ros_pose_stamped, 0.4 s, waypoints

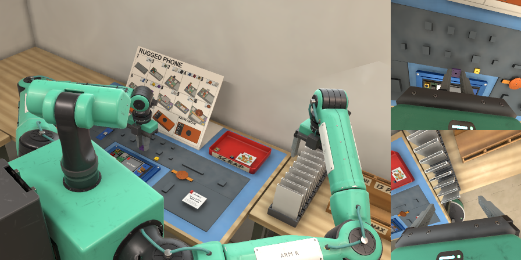R 648 -246 237, 0 0 -100, 0 -100 0, 110. L 488 336 40, -1 0 -100, 18 -98 0, 21. Base. Camera -246 -593 996, 59 54 -60, 70 -72 5
right_pose: {position: {x: 0.6479, y: -0.2457, z: 0.2374}, orientation: {x: 1.000, y: 0.000, z: -0.001, w: 0.001}}
right_gripper: {position: 0.1100}
left_pose: {position: {x: 0.4876, y: 0.3361, z: 0.0400}, orientation: {x: -0.996, y: -0.092, z: 0.004, w: 0.001}}
left_gripper: {position: 0.0212}
base: {forward: 0.0000, left: 0.0000, turn_left: 0.000}

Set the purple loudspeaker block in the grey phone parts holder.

right_pose: {position: {x: 0.6478, y: -0.2460, z: 0.2374}, orientation: {x: 1.000, y: 0.000, z: -0.001, w: 0.000}}
left_pose: {position: {x: 0.4906, y: 0.3408, z: 0.0138}, orientation: {x: -0.996, y: -0.091, z: 0.002, w: 0.003}}
left_gripper: {position: 0.0155}
